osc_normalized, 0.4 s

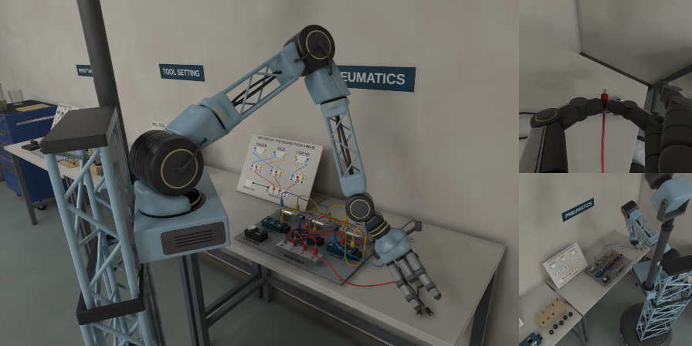R 714 -118 78, 48 -49 -73, -59 -79 14, 5, tips 0 -17 159, 30 94 176, 0 12 161, -30 97 176. Camera 58 -880 795, 23 90 -37, 96 -27 -6

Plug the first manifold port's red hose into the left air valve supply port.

[-0.009, 0.015, 0.106, 0.028, -0.051, -0.097, 1.00, 0.000, 0.000, 0.000, 0.000, 0.000, 0.000, 0.000, 0.000, 0.000, 0.000, -0.010, 0.006]
